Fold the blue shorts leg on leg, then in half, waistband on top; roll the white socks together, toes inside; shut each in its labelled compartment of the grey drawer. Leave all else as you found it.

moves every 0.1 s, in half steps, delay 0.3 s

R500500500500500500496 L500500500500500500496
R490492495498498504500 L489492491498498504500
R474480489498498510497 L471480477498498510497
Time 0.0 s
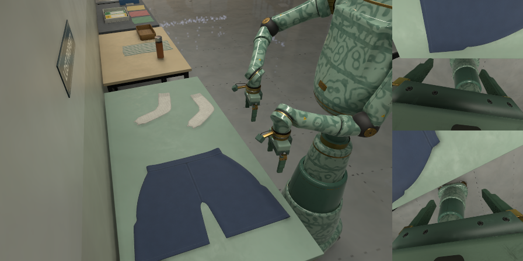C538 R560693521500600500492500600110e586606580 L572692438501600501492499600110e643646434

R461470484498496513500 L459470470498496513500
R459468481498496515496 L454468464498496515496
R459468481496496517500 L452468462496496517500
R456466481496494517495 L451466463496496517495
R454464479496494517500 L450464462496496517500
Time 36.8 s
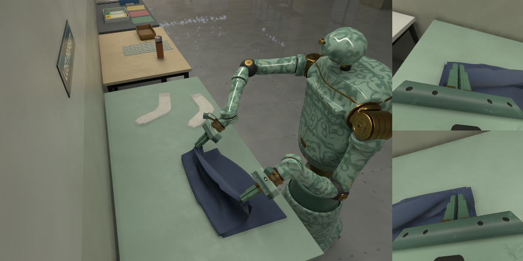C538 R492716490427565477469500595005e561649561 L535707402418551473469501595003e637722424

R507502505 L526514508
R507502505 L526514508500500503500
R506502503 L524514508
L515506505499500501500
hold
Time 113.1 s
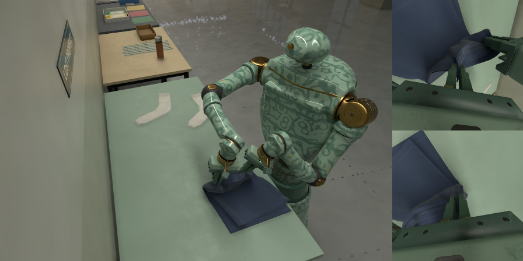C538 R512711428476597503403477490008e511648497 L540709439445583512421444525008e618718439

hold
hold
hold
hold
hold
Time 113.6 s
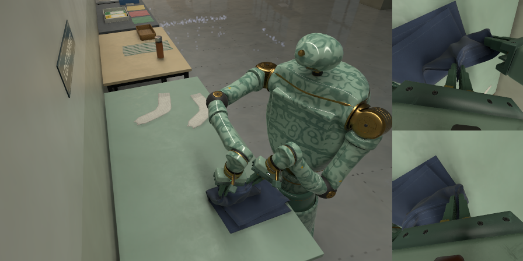C538 R517711413476597503403477490008e516648482 L545709424445583512421444525008e623718424

hold
hold
R500498503 L500498503 B500501500
R497498506 L498498507 B501503500
R495498510 L495500510 B501506500
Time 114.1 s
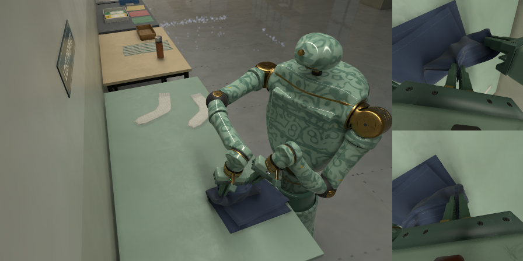C538 R517711413476597502403477490008e516648482 L545709425445583512421444525008e623718424

R492500515 L492500515 B501508500
R492500518 L492498518 B502510500
R490498522 L490498522 B502512500
R489498523 L489500523 B502513500
R489498526 L489500526 B502514500
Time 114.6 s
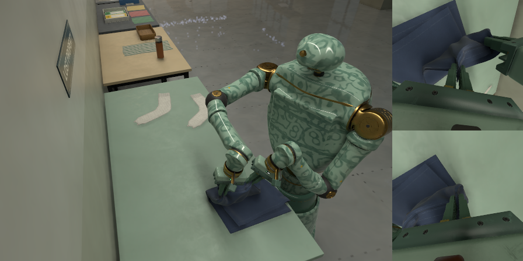C538 R517711413476597502403477490008e515648482 L544709425445583511421444525008e623718423

R486500526 L489498526 B502514500
R486500526 L489498526 B502514500
R486498526 L487500525 B503514500
R489498523 L489498523 B503514500
R491500519 L490498522 B502512500
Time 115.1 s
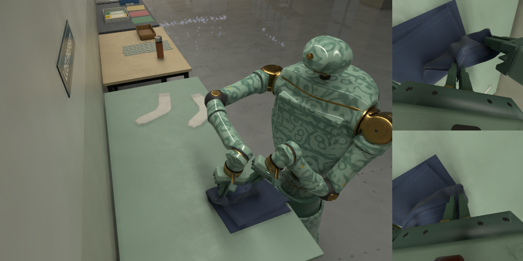C538 R517711413476597502403477490008e514648482 L544709425445583511421444525008e624717420

R492498518 L492498518 B501510500
R493498517 L495498515 B501508500
R494498511 L497498511 B501506500
L497500506
hold
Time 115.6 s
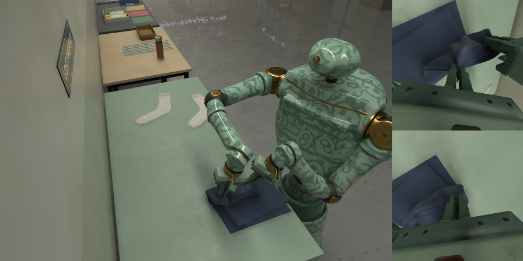C538 R517711413476597502403477490008e514647482 L544709425445583511421444525008e625716416

R500498503
hold
hold
R501504499506500503500 L504504496507500502500
R503510497512500505500 L506510492515500505500
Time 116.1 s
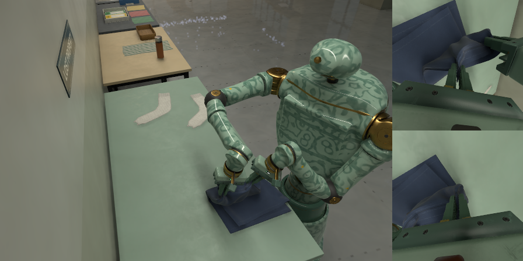C538 R517711413476597502403477490008e514647482 L544709425445583511421444525008e625716415

R503512494515500505500 L508512488518500505500
R504514496515500505500 L506512486518500505500
R503514497515500505500 L508512488519500507500
R503514497517500507500 L508514488521500508500
R503512494518500508500 L509514486521500508500
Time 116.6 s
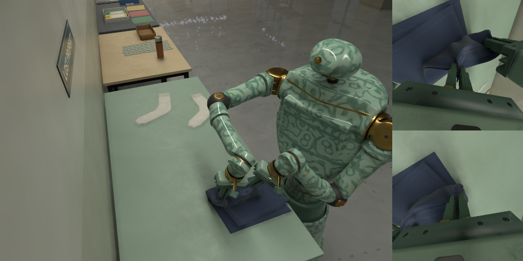C538 R517714412474596511404475488008e517647477 L545712423443579520423439519008e629717413

R503512494517500507500 L509514486521500505500
R504514496517500507500 L508514488521500505500
R503514497517500507500 L508512488519500507500
R502512496515498505500 L508512488518500505500
R502508496512498505500 L506510489517500504500
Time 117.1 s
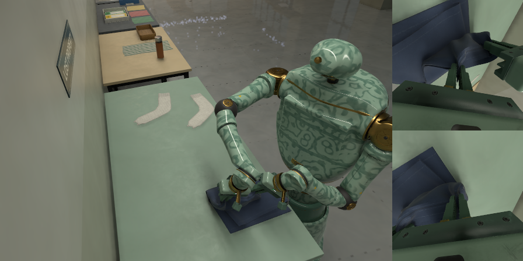C538 R518718411469591527405472485008e524649467 L547716419438570535427432506008e638720411

R501504499 L506506495
R500502500501500501500
hold
R499498501
R497498503
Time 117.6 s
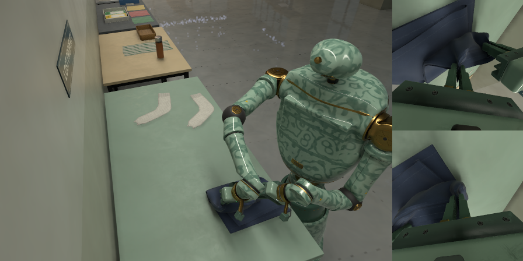C538 R519721410466587536406471481008e531652459 L548718416435562544430429497008e644721411

R495498507 L501500504 B500502500
R494498511 L498500510 B501505500
R494498514 L496500514 B502507500
R489500518 L493500519 B502509500
R489500523 L492500524 B503512500
R489498526 L493500525 B503513500
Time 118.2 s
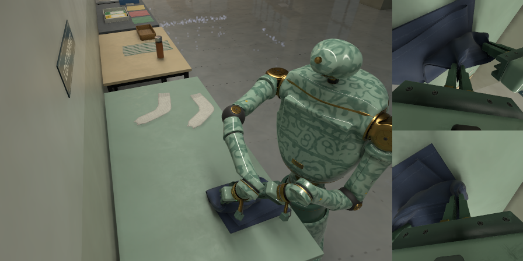C538 R519720410466587536406471482008e531651459 L548718416435562544430429497008e644721411

R487498525 L492500524 B503513500
R487498525 L490498525 B503513500
R488498522 L492498524 B502512500
R491498519 L495498518e492498518 B502510500
R494498514 L498500515 B502508500
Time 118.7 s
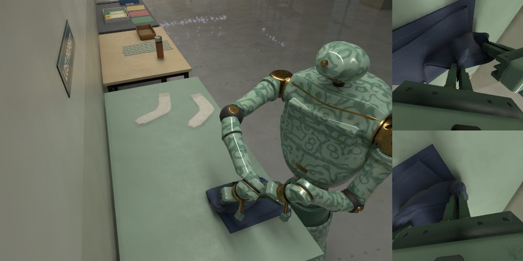C538 R519721410466587536406471481008e528650458 L548718416435562544430429497008e645721408

R492498510 L498500510 B501505500
R497498506 L500500506
hold
hold
hold
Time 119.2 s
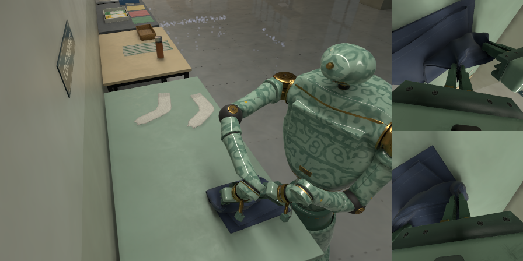C538 R519721410466587536406471482008e528649457 L548718416435562544430429497008e645721407

R500498500 L500498500500500500500
hold
hold
hold
R503508497508500503500 L506506497507500502500
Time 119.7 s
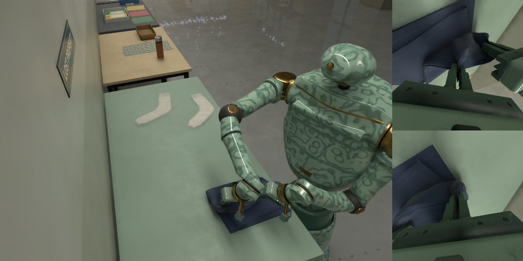C538 R519721410466587536406471482008e527649457 L548718416435562544430429496008e645721407

R504516496515500505500 L507514493514500504500
R506520495519500507500 L509516489518500505500
R506520495519498507500 L509516489521500505500
R506520495522498507500 L512518489521500505500
R504520496522498507500 L511516488521500505500
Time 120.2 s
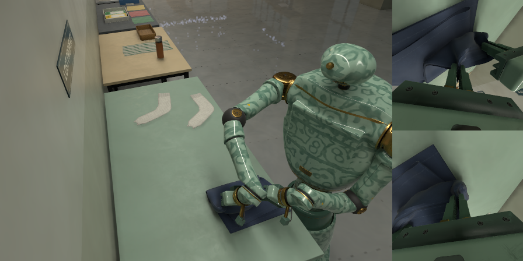C538 R520723409464583543407470480008e531651454 L549720415434557548432428492008e647721407

R506520495521498508500 L509518489521500505500
R505520493521500508500 L509518489519500507500
R505520493518498508500 L510516491519500507500
R505516493517498507500 L510514491517500504500
R501508499 L506508495510500502500
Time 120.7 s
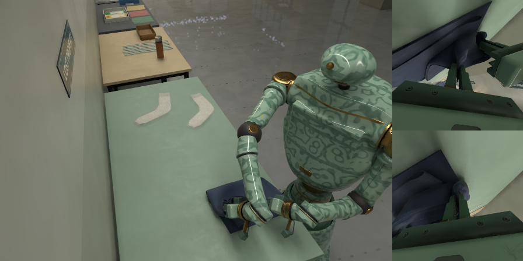C538 R521728408460571558408470474008e544660443 L551725412431545557435427479008e653722407

R500500500503498503500
L501500501
hold
B500501500
B503508500
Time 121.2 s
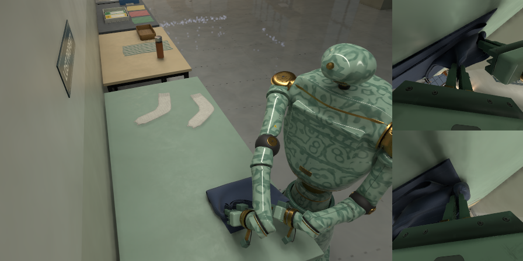C538 R523732407457562566410470470008e561670436 L552727410429535562438427470008e655723407

B507518500
R499500496 B508522500
B505516500
hold
hold
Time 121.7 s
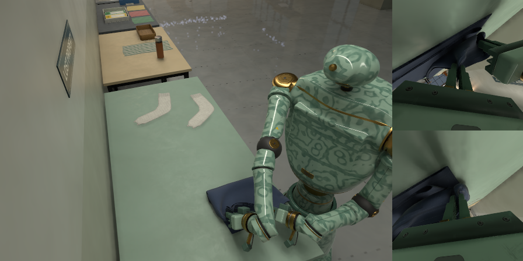C538 R524732402457562565410469469008e563670432 L554727405430535562438427470008e656723403

hold
hold
hold
hold
hold
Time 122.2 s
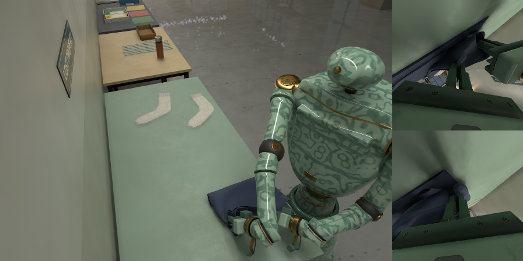C538 R525732399457562565410469469008e564670428 L555727403430535562438427470008e658723399

hold
hold
R501498501500500500516 L501498501500500500517
hold
hold
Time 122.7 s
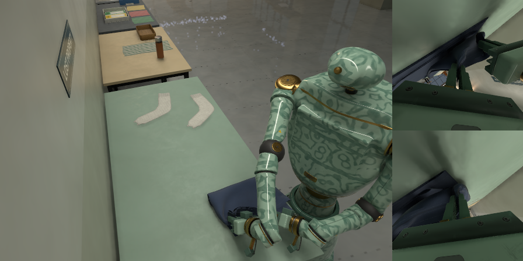C538 R525732399457562566410469469008e564670428 L555728402430535562438427470008e658723399

hold
hold
hold
hold
hold
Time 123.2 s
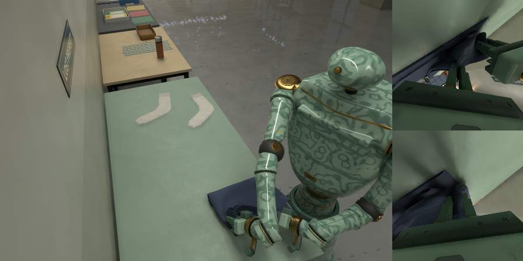C538 R525732399457562566410469469024e563670428 L555727403430535562438427470013e658723399

hold
hold
hold
hold
hold
hold
hold
hold
hold
hold
hold
hold
hold
hold
hold
L500500500
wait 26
R500498500500500500521 L500498500500500500521
R500496500 L501496499
R501480499500500500506 L513488491500500500509
R502452496 L534474475
R502438496497500500500 L541466465497500500500
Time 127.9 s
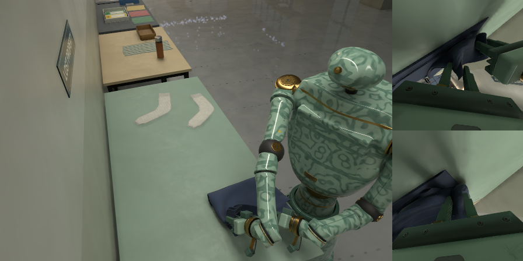C538 R525732399457562566410469469042e563670428 L555727402430535562438428470040e658723399

R501438499493500498500 L533464468493500498500
R500446503489500497500 L523464474488502495500e508496464
R498454510483502493500 L512466481482502495500
R499460517479502492503 L507468483478500493500
R500464521479502492500 L506468486475500493500
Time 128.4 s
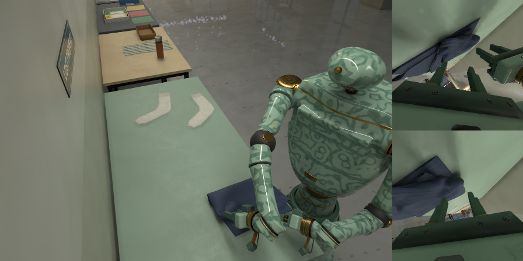C538 R526720398456564563410469470048e553659430 L562721396430537560437427472049e664722392

R500466527479502492500 L506470486474500492500
R498468531476502492500 L506472486474500492500
R497472535476500492500 L505474488475500493500
R498478537476500492500 L505478488475500493500e476486462
R498482537478502493500 L506484489476502495500
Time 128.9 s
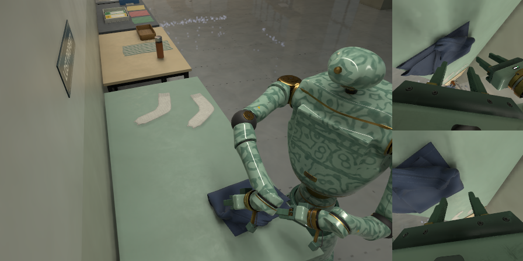C538 R525709402461577550408469476051e536644442 L565712391433554551432427488049e661720380

R495484539482506498500 L506488492482506498500
R493486544484508501500 L506490492487508501500
R493488546484508501500 L506490492490510504500
R495488551486510502500 L505492493491512505500
R493488555489510502500 L505492493491512505500
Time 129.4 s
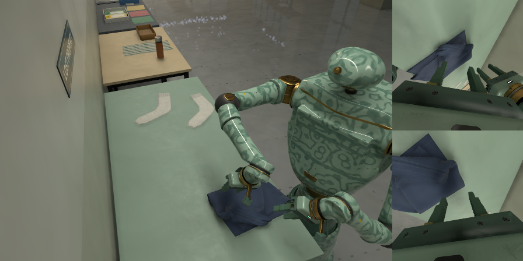C538 R524703411465588534406470483051e523638461 L566707387436567538429430504049e657716370

R491490559489510502500 L506492492491510505500
R490492563487510504500 L505492493491510505500
R490490566487508504500 L506492495493510504500
R488490567487508501500 L506494495493510504500
R489492569487510501500 L505494493491510505500
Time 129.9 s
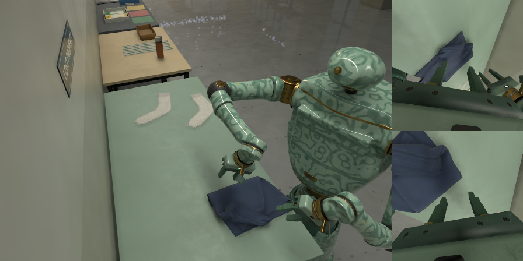C538 R522700426466591523406466496051e517635480 L568705385438568538433428519049e657714365

R489494572487510504500 L505494493491510505500
R488494573489508502500e512518597 L504496496493508504500e501500501
R486494574489508502500 L504496496494508505500
R486496577490508504500 L504496496493510504500
R486496577490508504500 L504498496493510504500
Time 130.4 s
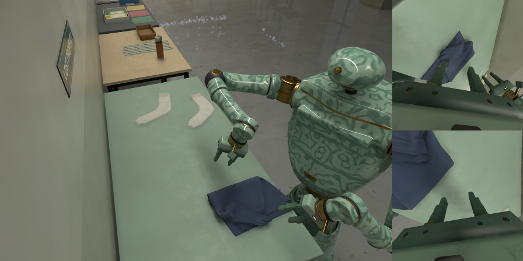C538 R519698445465593513407463509051e516635506 L569703383438569539439427531049e658713362

R488496576489508502500 L504498496493508504500
R488496576489508502500 L506498497493508504500
R486498577491508502500 L506498497493508504500
R486498574491508502500 L503500497493508504500
R490498558491506502500 L501500499496506504500
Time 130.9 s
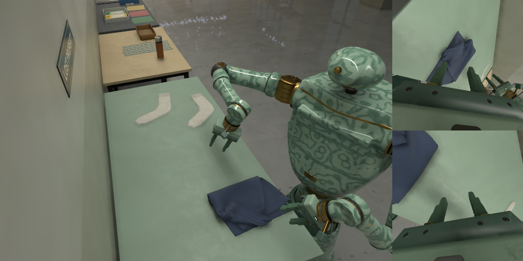C538 R515697467463593505409463520051e525641535 L570702382439568539445427541049e658713362

R496500528
hold
hold
hold
R503502492500498497497 L498500504493508498503
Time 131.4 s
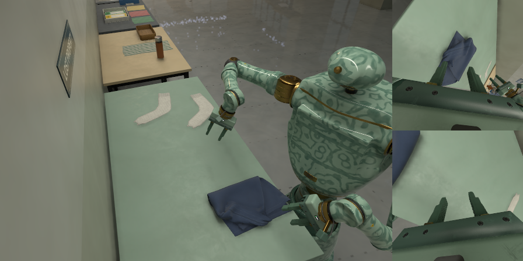C538 R512696483461592499411463528051e541645555 L571702382439568540450428547049e659712362

R507508483497498494500 L495500507486518499504
R505510479495498494500 L493502507486520499500e477490486
R505510482496498496496 L494502508486520499500e474490489
R508510482496498496500 L495502510483522499500e474486486
R507510481495496494497 L494502508483522499503e474484486
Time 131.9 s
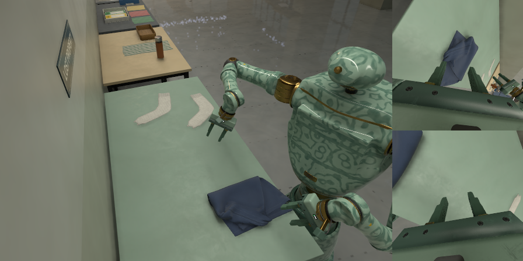C538 R512697482463593499411464528048e539645554 L570702382441570540452430552053e657711360

R505510479496496493500 L492502510485522498500e474484486
R507510481496498493500 L491502511485524498500e472484487
R508512479495498494500 L492502510483524499500e472484490
R508512479495496494496 L492504510483524499503
R507510481495496494500 L491504511483524499500
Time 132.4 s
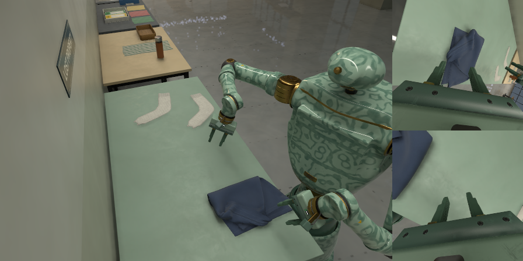C538 R514700475469595494408471527041e536645551 L568703385451578540465441573056e650708356

R505510479493498493497 L491504511482524498500
R507512478495498491500 L491504511482524498500
R507512478496496493500 L489504512483526499504
R507512478495496494500 L489504512483526499500e469488504
R508512479493496493495 L489506512480526499500
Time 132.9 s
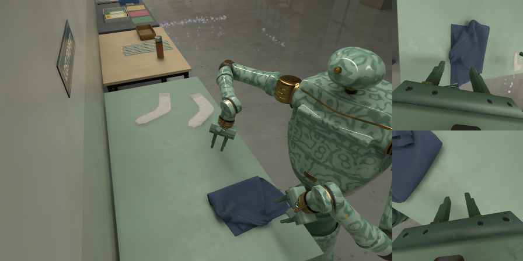C538 R515704470474596489406478525034e534645548 L565704387460584537482453587059e642703353

R508512479493496493500 L488506514480526499500
R505514479495498491497 L487504512480526499503
R505514479496498493500 L487506512480526499500
R508512479495496494500 L488506514480526499500
R508512479493496493500 L488504514482526498500
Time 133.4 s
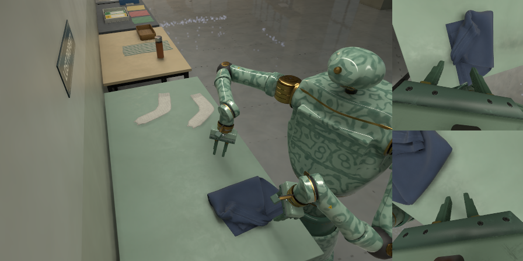C538 R517708463482597483404486523029e531645544 L562706391471591529507472596063e633699353

R507512478493496493495 L488504514482528498504e470474500
R505512479493498493500 L485506513480528499500e470476500
R507514481496498493500 L485506513480526499500e471478504
R507514481495496494500 L486506515483528499500e473482508
R505512479492496497496 L485506516489530499500e477486510
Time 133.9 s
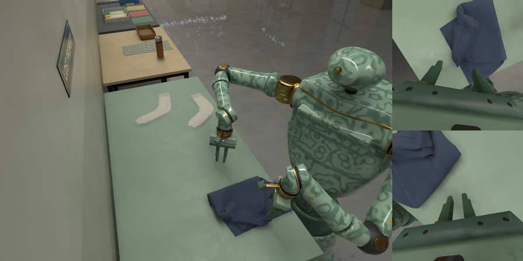C538 R519711458489597479402494521021e528646540 L558708394478596519529488595070e624693354

R505512479492496500500 L485508516493532498500
R505512479490496501500 L485508519494532497503
R504512480490496501500 L485510519494532497500e481496520
R504512480490496501497 L483512520496532498500e481492515
R504512480490496501500e496500493 L483512520496532498500
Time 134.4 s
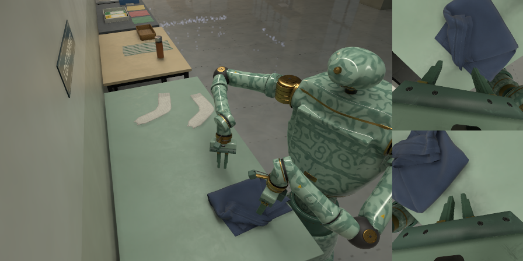C538 R520716451495596472402500517017e526648537 L554710399484598510557501582070e617688357

R504512480490496501500 L485514519494532500500
R502512482490498501500 L486514521494530500500
R504512483491498502497 L485516522496530498503
R502512482491496502500 L483516520496530498500
R504512480490496501500 L483516520494530497500
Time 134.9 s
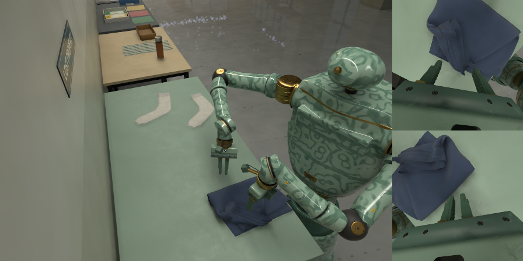C538 R521719446496593463401501513014e525649536 L549714404489599509580503560073e612687363

R504512483490496501500 L483516520493530498500
R502510485490498501500 L483516520494528500500
R504510483491498502500 L485518519496528498500
R504512483493496501497 L485518519496528498503
R502512485493496501500 L483518520496528498500e485492522
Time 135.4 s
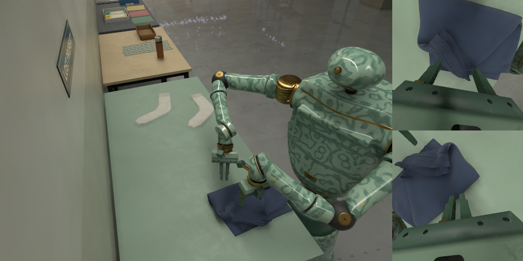C538 R522723441496590456401501511011e524652534 L545718409494600507593503536076e607688372

R502510487492498500500 L483516520496526498504e484484515
R502508487490498501500 L484516518497526500500e486486521
R504510486491496502500 L485516519497526500500e489492526
R504510486493496501500 L485518519496524498500
R502510487494498500504 L485516516496522498500
